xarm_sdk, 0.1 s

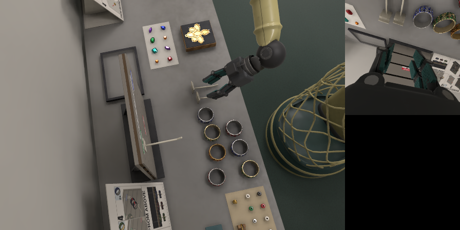R 726 -249 183, 71 -16 -68, 22 97 0, 50. Base. Camera 994 88 1063, -10 -32 -94, -91 41 -4
arm.set_servo_cartesian([726.1, -249.2, 182.9, 179.8, 47.0, 167.0])
arm.set_gripper_position(379)
base.move(0.0, 0.0, 0.0)

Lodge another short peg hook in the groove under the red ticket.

arm.set_servo_cartesian([697.2, -279.8, 149.7, 179.9, 46.0, 166.8])
base.move(-0.1, 0.0, 0.0)
